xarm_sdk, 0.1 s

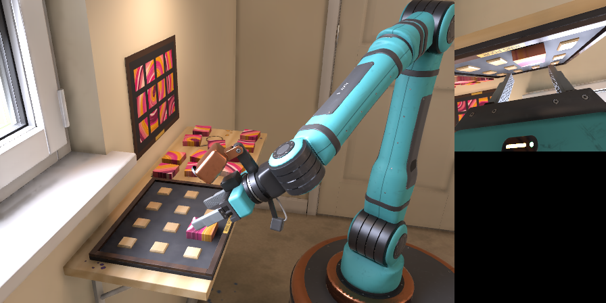R 549 275 895, 79 -19 -59, 24 97 0, 72. Camera 495 991 1372, 1 -91 -42, -100 -1 0
arm.set_servo_cartesian([548.8, 274.6, 895.5, -179.9, 54.0, 166.4])
arm.set_gripper_position(555)

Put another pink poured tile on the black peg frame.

arm.set_servo_cartesian([538.1, 228.1, 911.7, -180.1, 54.1, 157.4])
